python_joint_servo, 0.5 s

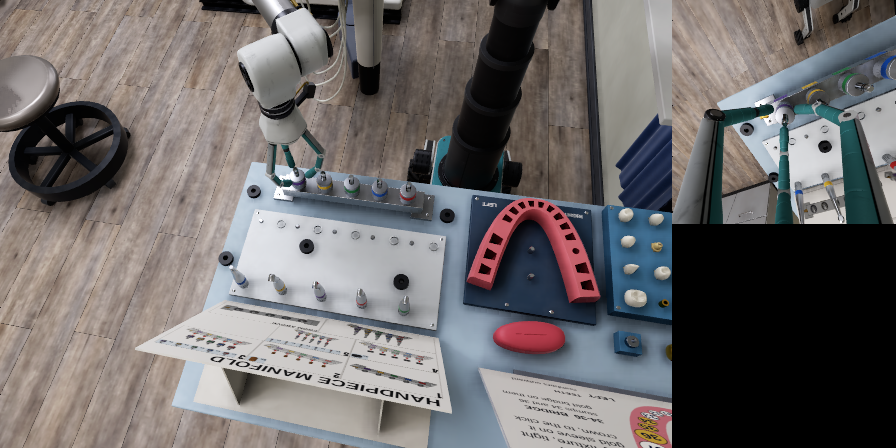R joints 17 70 -33 122 66 -88 4, 423 -404 65, 0 0 -100, 80 60 0, 36, tips 0 -24 199, 21 13 200, -21 12 200. Torso joints 491. Base. Camera 905 -146 868, -42 -17 -89, -22 97 -8
arm.servo_j([0.303, 1.229, -0.573, 2.136, 1.151, -1.541, 0.076])
arm.gripper.move(0.036)
arm.move_thumb(0.000, -0.024, 0.199)
arm.move_index(0.021, 0.013, 0.200)
arm.move_middle(-0.021, 0.012, 0.200)
torso.move(0.491)
base.move(0.000, 0.000, 0.000)

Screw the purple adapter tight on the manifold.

arm.servo_j([0.394, 1.268, -0.687, 2.129, 1.179, -1.493, -1.192])
arm.move_thumb(0.000, -0.024, 0.200)
arm.move_index(0.022, 0.012, 0.199)
